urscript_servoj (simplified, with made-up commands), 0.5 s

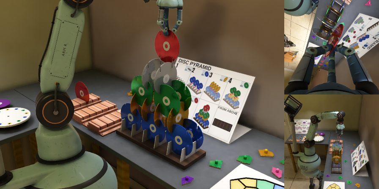R joints 101 13 68 9 102 -21, -42 -440 459, 1 3 -100, 21 -98 -2, 0, tips 0 -8 146, 5 4 145, -6 4 146. Torso joints 257. Base. Camera -989 232 687, 79 -47 -38, -51 -86 1
servoj([1.7560, 0.2218, 1.1830, 0.1570, 1.7888, -0.3646])
rq_move(255)
set_thumb([0.000, -0.008, 0.146])
set_index([0.005, 0.004, 0.145])
set_middle([-0.006, 0.004, 0.146])
set_torso([0.257])
set_base([0.000, 0.000, 0.0000])

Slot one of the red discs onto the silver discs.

servoj([1.7557, 0.2039, 1.2600, 0.1626, 1.7273, -0.3728])
set_thumb([0.000, -0.010, 0.146])
set_index([0.006, 0.005, 0.145])
set_middle([-0.007, 0.005, 0.146])
